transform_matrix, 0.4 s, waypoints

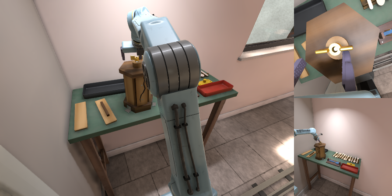R 650 -42 1343, 49 -11 -87, -21 -98 0, 72. Base. Head -21 38. Camera 20 154 1593, 74 -28 -61, -35 -94 0
matrix: 0.846 -0.214 0.488 0.650 -0.185 -0.977 -0.107 -0.042 0.499 0.000 -0.867 1.343; gripper: 0.072
base: 0.000 0.000 0.000
head: -0.359 0.661

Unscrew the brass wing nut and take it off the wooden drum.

matrix: 0.844 -0.231 0.484 0.689 -0.199 -0.973 -0.116 -0.046 0.498 0.001 -0.867 1.343
head: -0.357 0.661
